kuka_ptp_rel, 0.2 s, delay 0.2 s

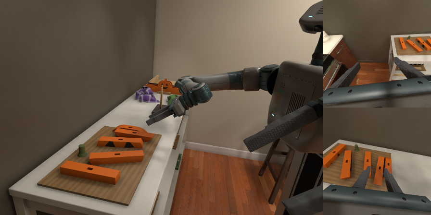R joints 73 33 -81 131 -157 109 92, 640 -149 987, 80 -16 -57, -19 -98 0, 50. L joints 11 74 38 138 83 -93 -145, 471 459 1183, 78 -9 -62, -10 -99 2, 128. Torso joints 677. Base. Camera 649 695 1356, -6 -94 -34, -100 4 6

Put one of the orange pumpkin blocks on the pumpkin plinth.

R: PTP_REL {A1 1.77, A2 0.27, A3 -3.58, A4 -1.98, A5 0.74, A6 -2.67, A7 2.41}
L: PTP_REL {A1 -0.14, A2 -0.34, A3 0.15, A4 0.15, A5 -0.17, A6 -0.16, A7 -0.12}
SET_torso({t1 1.7})
